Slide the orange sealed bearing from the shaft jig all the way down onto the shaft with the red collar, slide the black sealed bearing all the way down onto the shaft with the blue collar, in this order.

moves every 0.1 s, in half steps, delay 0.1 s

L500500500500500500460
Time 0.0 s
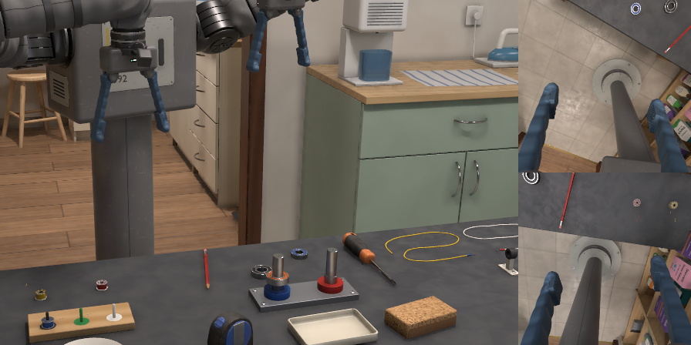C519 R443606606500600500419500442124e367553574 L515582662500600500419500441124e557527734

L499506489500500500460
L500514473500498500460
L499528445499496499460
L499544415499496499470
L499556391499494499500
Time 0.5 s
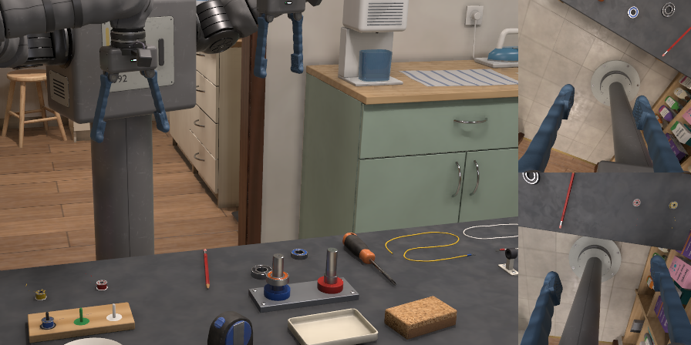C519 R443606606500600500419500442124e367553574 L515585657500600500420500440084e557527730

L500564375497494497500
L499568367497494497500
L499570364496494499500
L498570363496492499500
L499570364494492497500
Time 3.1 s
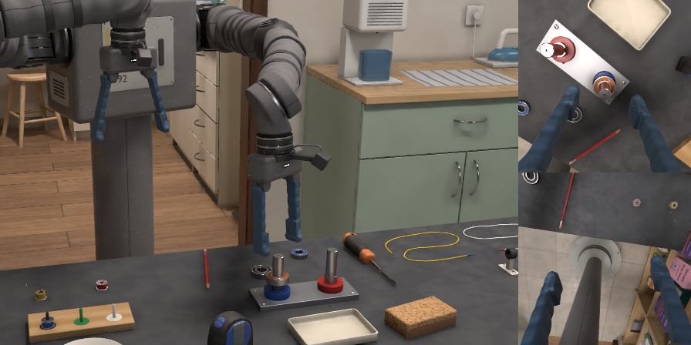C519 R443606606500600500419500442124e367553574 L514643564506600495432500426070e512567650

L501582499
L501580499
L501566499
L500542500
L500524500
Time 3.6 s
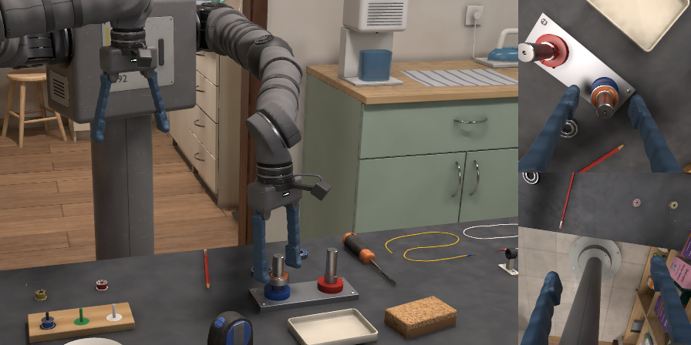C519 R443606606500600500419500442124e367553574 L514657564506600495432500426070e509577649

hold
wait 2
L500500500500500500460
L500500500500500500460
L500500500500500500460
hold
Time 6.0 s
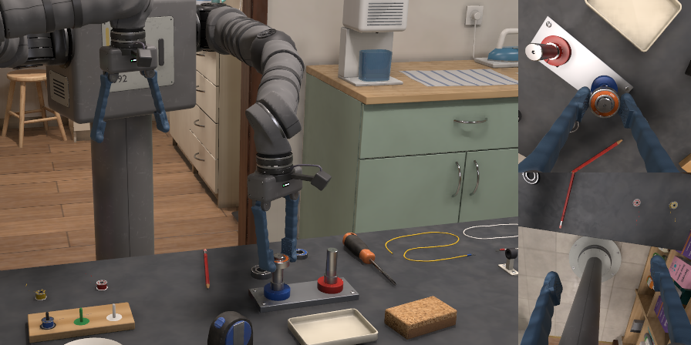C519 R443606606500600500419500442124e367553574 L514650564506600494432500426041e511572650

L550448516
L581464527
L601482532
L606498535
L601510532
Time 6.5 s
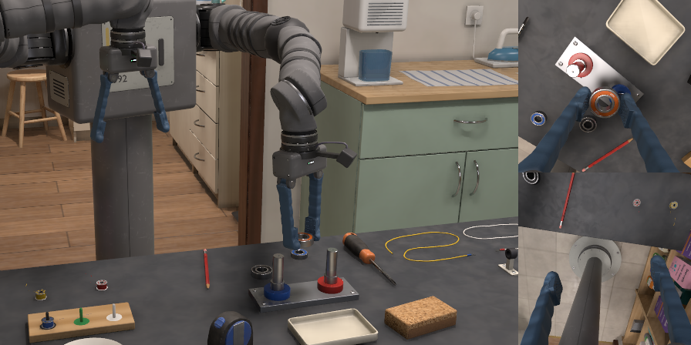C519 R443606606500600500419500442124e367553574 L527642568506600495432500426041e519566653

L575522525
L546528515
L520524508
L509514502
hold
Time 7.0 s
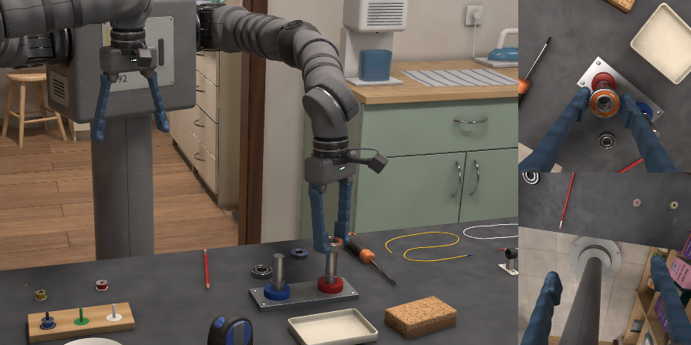C519 R443606606500600500419500442124e367553574 L539646572506600495432500426041e525568657

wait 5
L500500500
L500502500
L500504500
L500506500
L500508500
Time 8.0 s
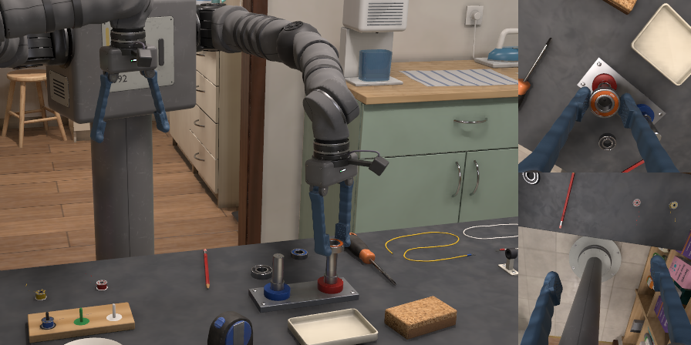C519 R443606606500600500419500442124e367553574 L539647572506600495432500426041e525569657

L500510500
L500512500
L500514500
L500514500
L500514500
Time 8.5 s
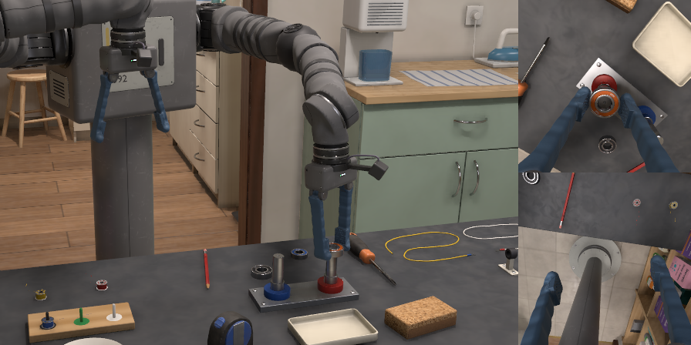C519 R443606606500600500419500442124e367553574 L539649572506600495432500426041e525570657

L500514500
L500516500
L500516500
L500516500
L500514500
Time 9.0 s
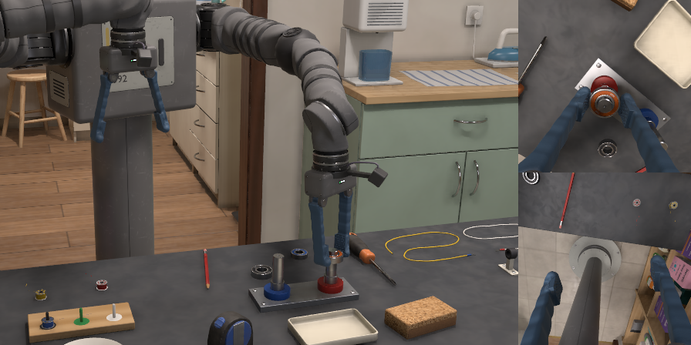C519 R443606606500600500419500442124e367553574 L539652572506600495432500426041e525572657

L500514500
L500516500
L500516500
L500516500
L500514500
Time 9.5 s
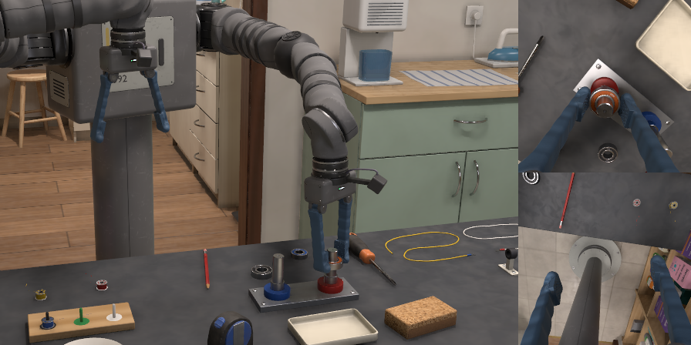C519 R443606606500600500419500442124e367553574 L539656572506600495432500426041e524574656

L500514500
L500514500
L500516500
L500516500
L500516500
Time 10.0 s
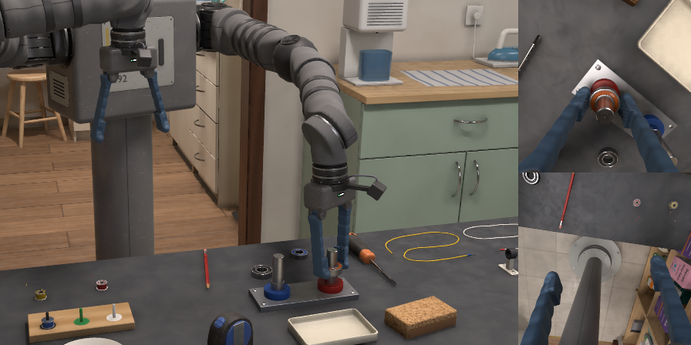C519 R443606606500600500419500442124e367553574 L539658572506600495432500426041e523576656

L500512500
hold
hold
L500500500
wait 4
L500500500500500500519
hold
hold
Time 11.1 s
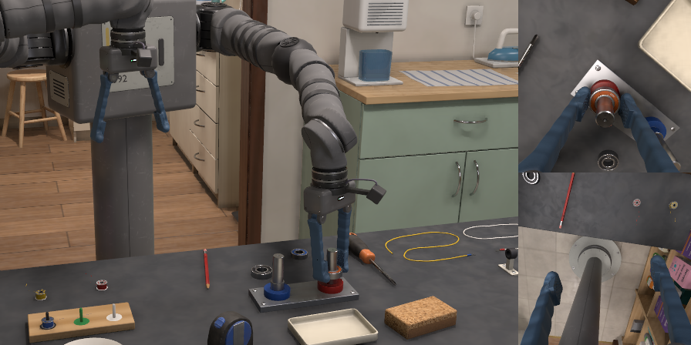C519 R443606606500600500419500442124e367553574 L539660571506600495432500426041e523577656

hold
hold
hold
L500492500
L500480500
L490462505
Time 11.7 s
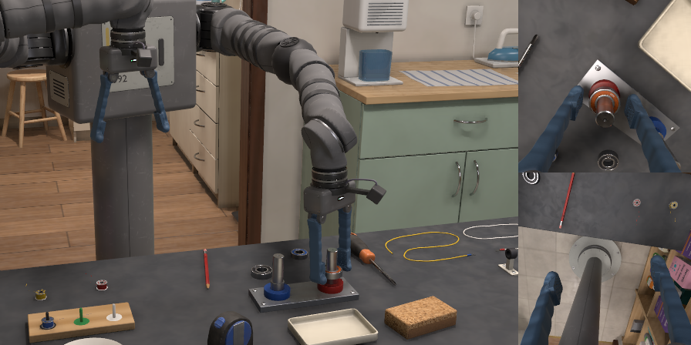C519 R443606606500600500419500442124e367553574 L539659571506600495432500426060e523576656

L472446515
L448446531
L422460548
L401480558
L390494565
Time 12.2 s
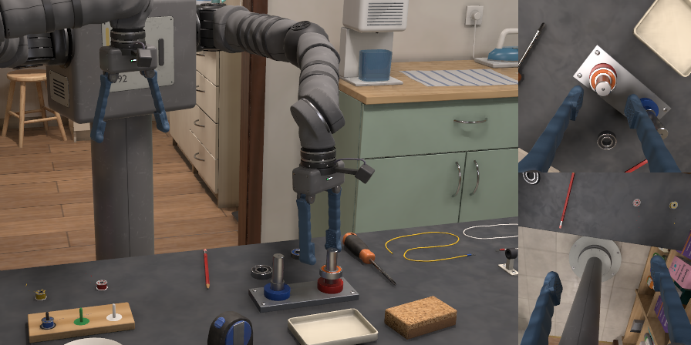C519 R443606606500600500419500442124e367553574 L532651575507600494432500426060e530568661

L388506566
L395520562
L415530549
L443538532
L470534518
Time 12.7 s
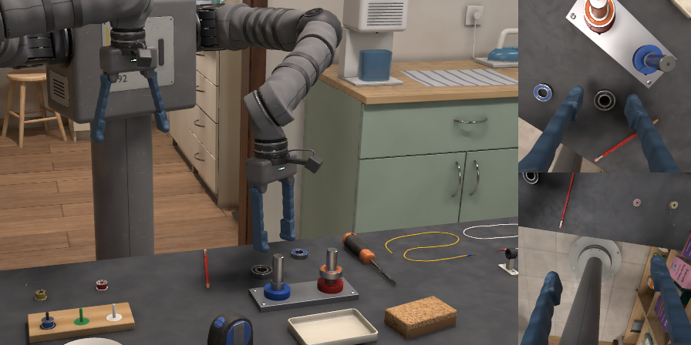C519 R443606606500600500419500442124e367553574 L510653588507600494432500426060e536563665

hold
L494512503
hold
hold
hold
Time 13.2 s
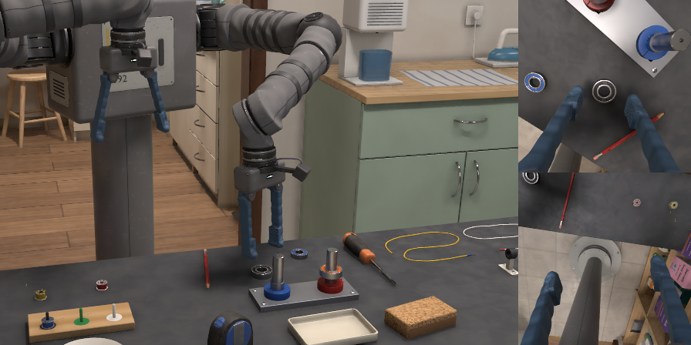C519 R443606606500600500419500442124e367553574 L508657589506600495432500426060e536565665

L500510500
L500524500
L500542500
L500552500
L500550500
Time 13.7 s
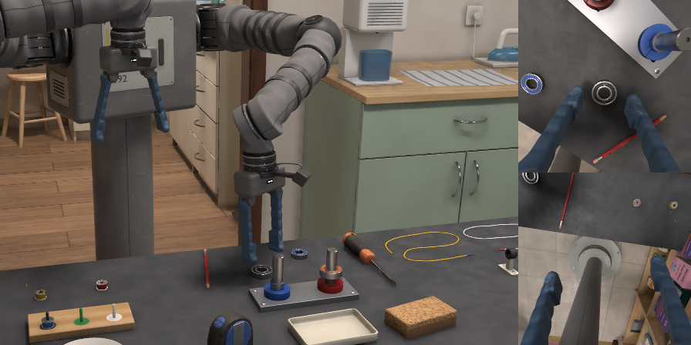C519 R443606606500600500419500442124e367553574 L508661589506600495432500426060e536568665

L500542500
L500528500
hold
hold
L500502500
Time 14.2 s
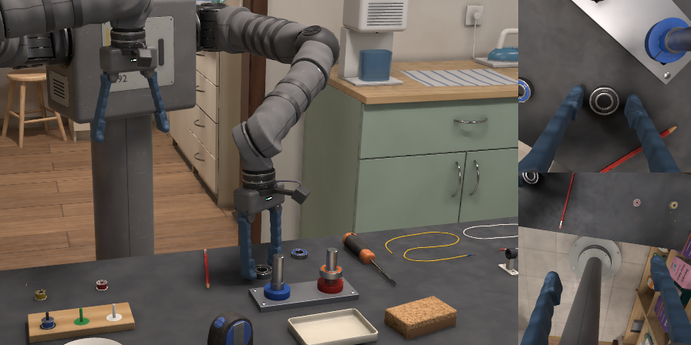C519 R443606606500600500419500442124e367553574 L508667590506600495432500426060e535572664

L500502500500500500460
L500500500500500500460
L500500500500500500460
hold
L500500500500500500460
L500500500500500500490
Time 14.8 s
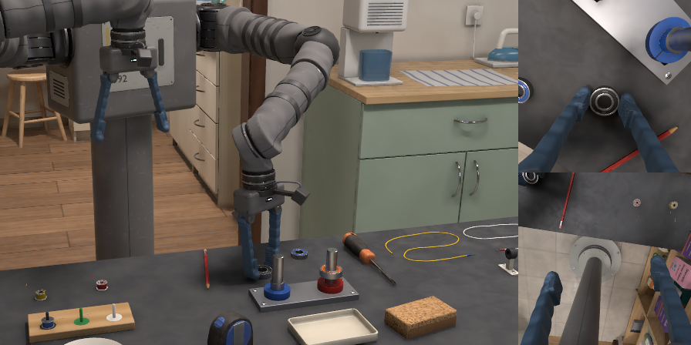C519 R443606606500600500419500442124e367553574 L508668590506600495432500426041e535572664

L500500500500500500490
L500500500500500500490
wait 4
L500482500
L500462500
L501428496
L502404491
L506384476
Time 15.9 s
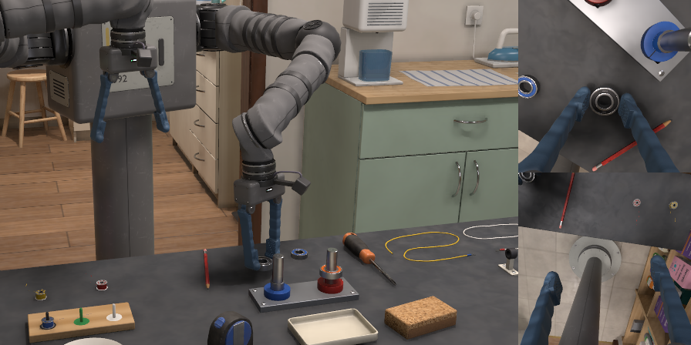C519 R443606606500600500419500442124e367553574 L508661589506600494432500426042e536569665

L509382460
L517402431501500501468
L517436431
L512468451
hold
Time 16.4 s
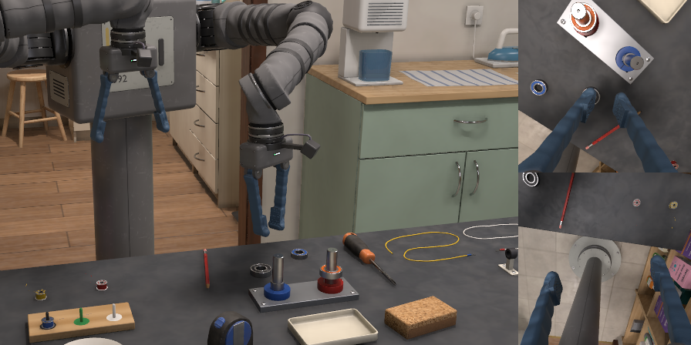C519 R443606606500600500419500442124e367553574 L510641578506600495432500426002e529558660

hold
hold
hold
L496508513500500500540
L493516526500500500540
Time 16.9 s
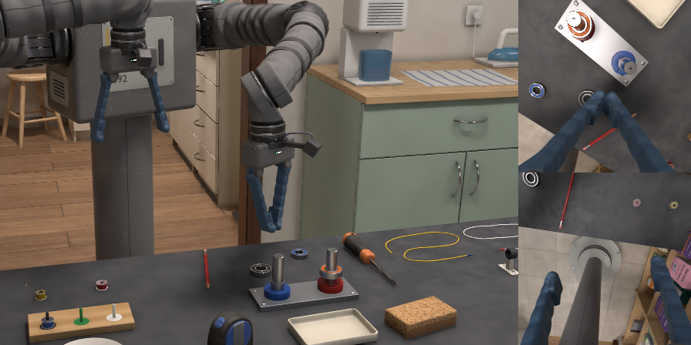C519 R443606606500600500419500442124e367553574 L511641578506600495432500426000e528558660

L489532547500500500540
L484546562500500500540
L485564564500500500540
L484572556500500500521
L490568537
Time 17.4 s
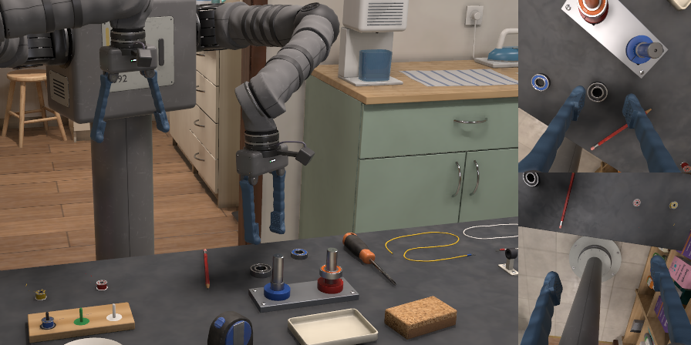C519 R443606606500600500419500442124e367553574 L508651588506600495432500426059e536561665

L492554520
L498534509
hold
hold
hold
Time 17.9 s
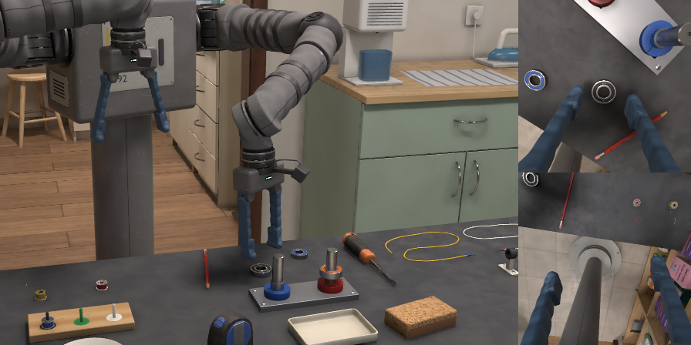C519 R443606606500600500419500442124e367553574 L507658591506600495432500426060e537565666

hold
L500512500
L500522500
L500538500
L500546500
L500546500
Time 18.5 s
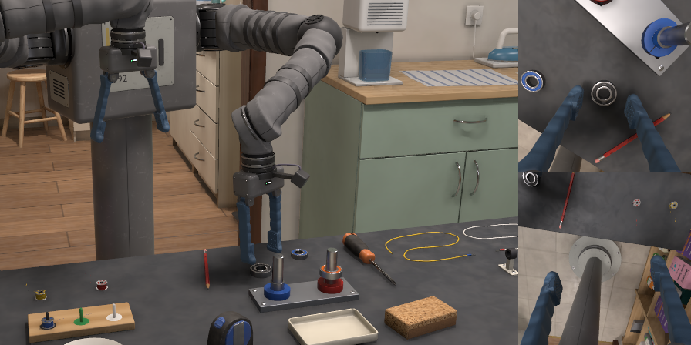C519 R443606606500600500419500442124e367553574 L507662591506600495432500426060e536568665

L500538500
L500526500
hold
L500508500
hold
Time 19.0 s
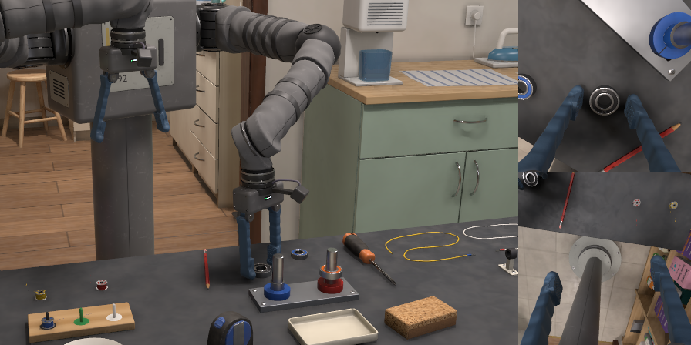C519 R443606606500600500419500442124e367553574 L507668591506600495432500426060e536571665

hold
L500500500500500500460
L500500500500500500460
L500500500500500500460
hold
L500500500500500500460
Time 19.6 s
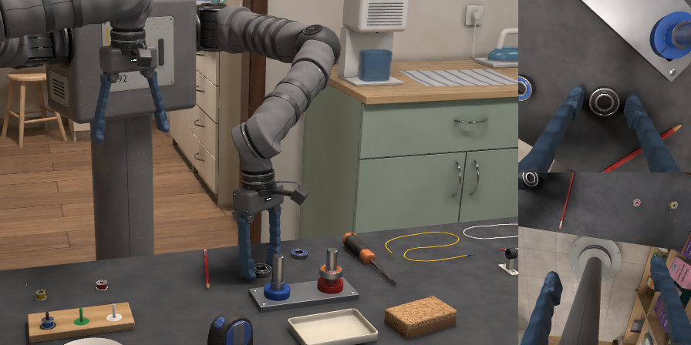C519 R443606606500600500419500442124e367553574 L507668591506600495432500426050e536571665

L500500500500500500460
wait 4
L500482500
L500460500
L501426496
L501400490
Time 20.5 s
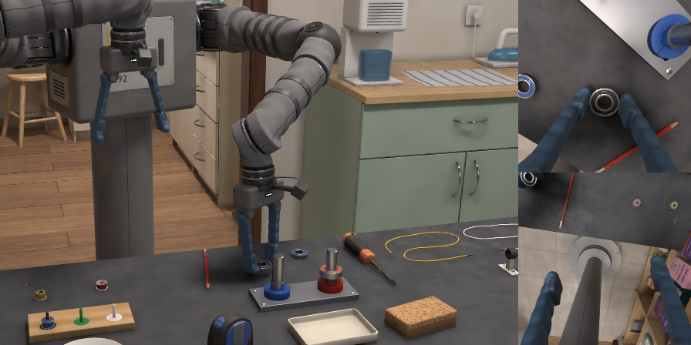C519 R443606606500600500419500442124e367553574 L507663591506600494432500426040e536568665

L507382474
L512382454
L519404425
L524432400
L529468388
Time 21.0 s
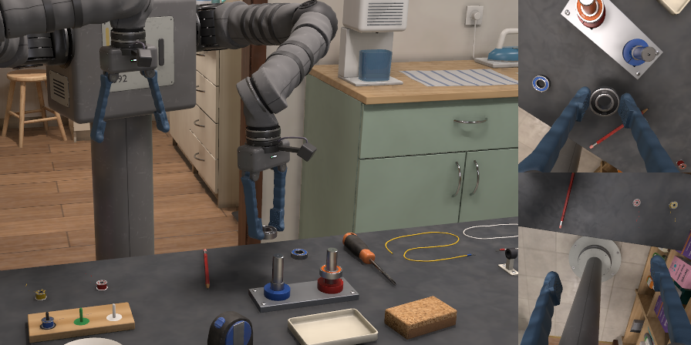C519 R443606606500600500419500442124e367553574 L509644583506600495432500426040e533558664

L529492388
L523514413
L516526441
L507526469
L505518486
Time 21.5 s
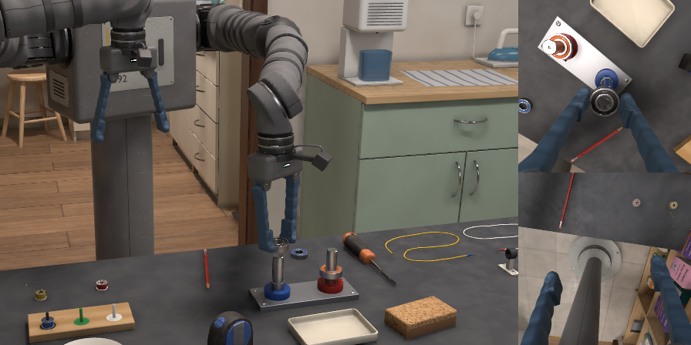C519 R443606606500600500419500442124e367553574 L514643565505600495432500426040e514565651

hold
L501504499
hold
hold
hold
hold
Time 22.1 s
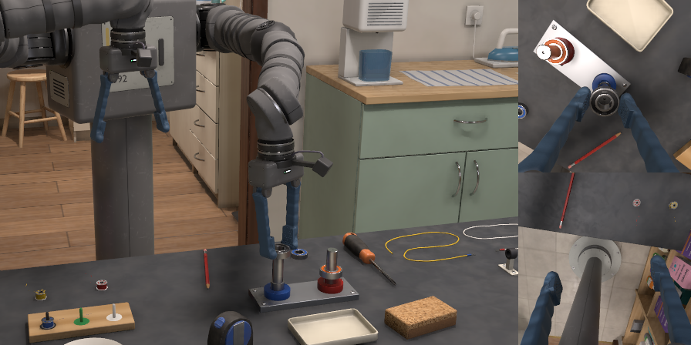C519 R443606606500600500419500442124e367553574 L514645564506600495432500426040e511568650

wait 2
L500502500
L500506500
L500508500
L500508500
L500508500
L500512500
L500514500
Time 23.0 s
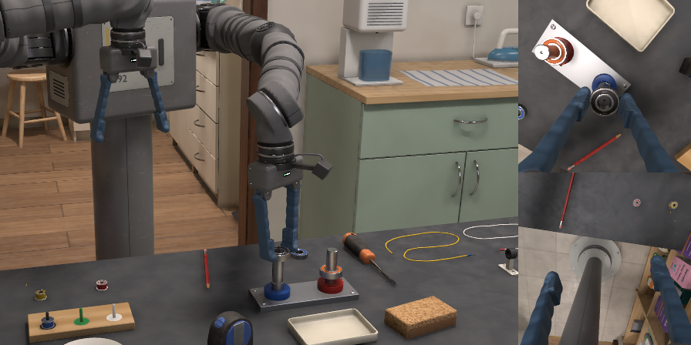C519 R443606606500600500419500442124e367553574 L514647564506600495432500426040e511569650

L500514500
L500514500
L500516500
L500516500
L500516500
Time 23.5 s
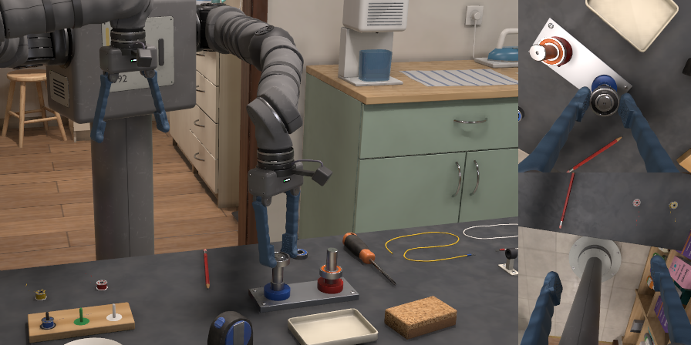C519 R443606606500600500419500442124e367553574 L514649564506600495432500426040e511571649

L500514500
L500514500
L500514500
L500516500
L500516500
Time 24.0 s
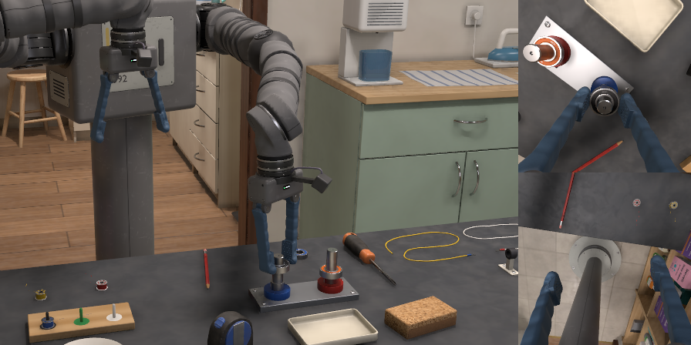C519 R443606606500600500419500442124e367553574 L514653564506600495432500426040e510573649

L500516500
L500514500
L500514500
L500514500
L500516500
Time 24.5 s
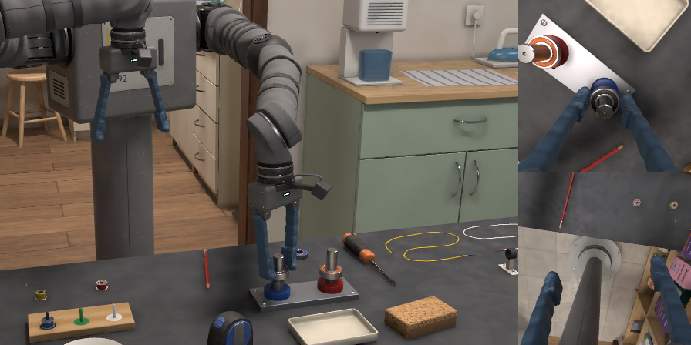C519 R443606606500600500419500442124e367553574 L514656564506600495432500426040e509575649

L500516500
L500514500
L500510500
hold
hold
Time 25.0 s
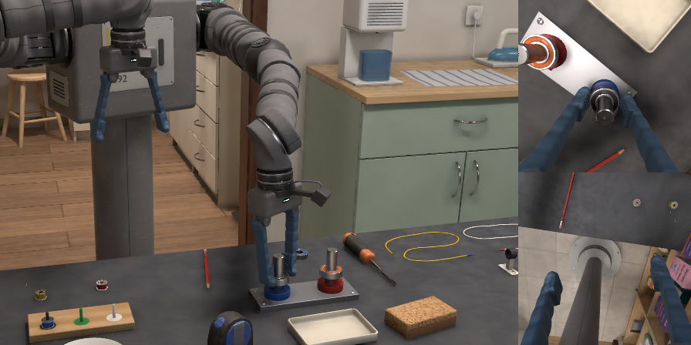C519 R443606606500600500419500442124e367553574 L514658564506600495432500426040e509576649

L500500500
hold
hold
hold
L500500500500500500529
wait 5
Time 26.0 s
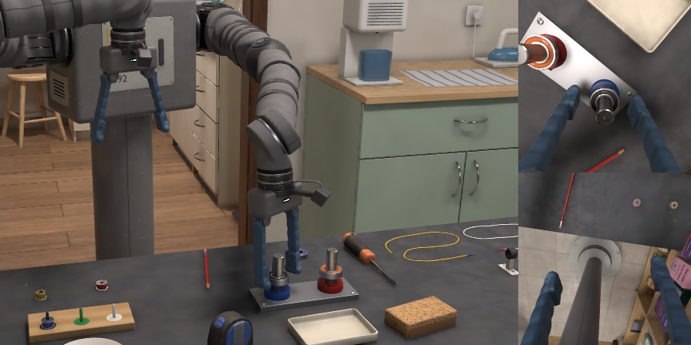C519 R443606606500600500419500442124e367553574 L514658564506600495432500426069e509576649

hold
L500490500
L500474500
L500446500
L500418500
L496396507
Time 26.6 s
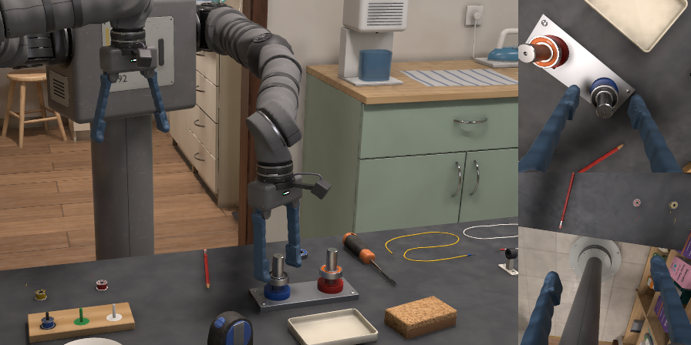C519 R443606606500600500419500442124e367553574 L514651563506600494432500426070e510572649

L488386519
L476392535
L467406551
L467430554
L471450547
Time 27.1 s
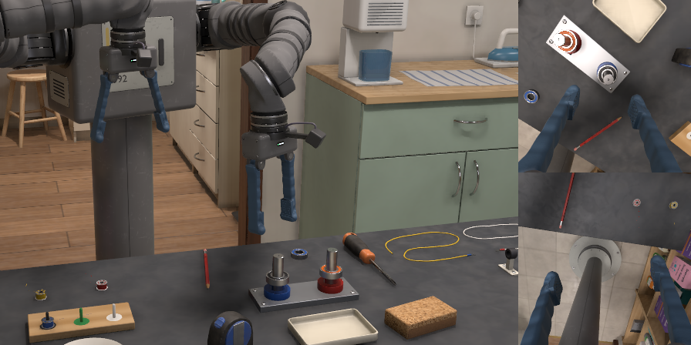C519 R443606606500600500419500442124e367553574 L511633569507600494432500426070e518558654

L480472533
hold
hold
L499498501
hold
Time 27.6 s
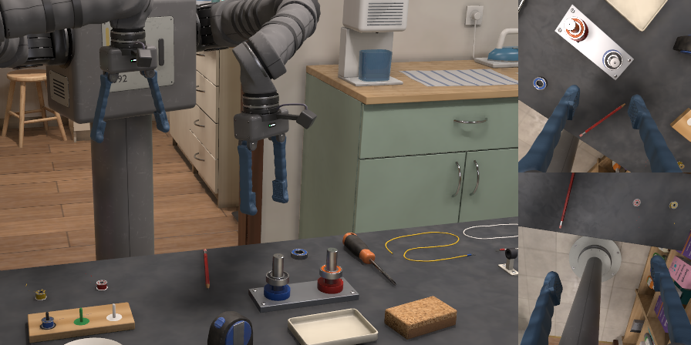C519 R443606606500600500419500442124e367553574 L508628574506600494432500426070e523551658

hold
hold
hold
hold
hold
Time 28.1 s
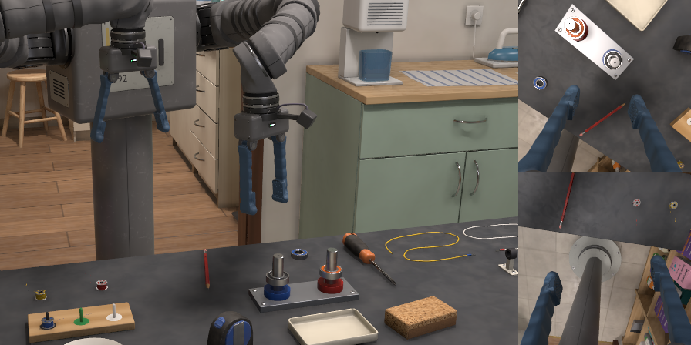C519 R443606606500600500419500442124e367553574 L508628574506600495432500426070e523551658

hold
hold
hold
hold
hold
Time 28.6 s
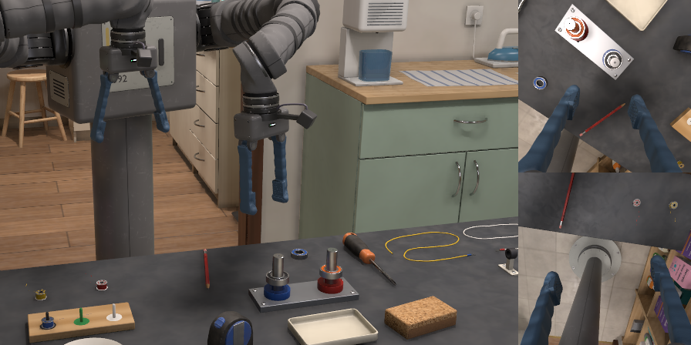C519 R443606606500600500419500442124e367553574 L508628574506600495432500426070e523551658

done
